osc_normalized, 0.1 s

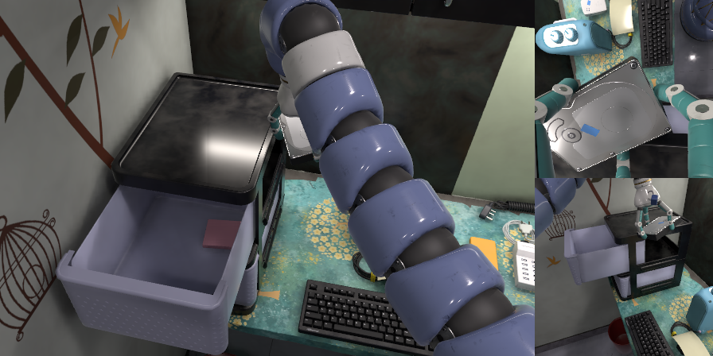R 813 -137 473, 0 -25 -97, -14 96 -25, 103, tips 0 -67 147, 43 22 149, -55 31 147. Camera 239 332 1060, 61 -39 -69, -54 -84 1

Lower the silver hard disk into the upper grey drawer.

[-0.005, 0.147, 0.015, 0.018, -0.001, 0.114, -0.24, 0.000, 0.000, 0.000, 0.000, 0.000, 0.000, 0.000, 0.000, 0.000]
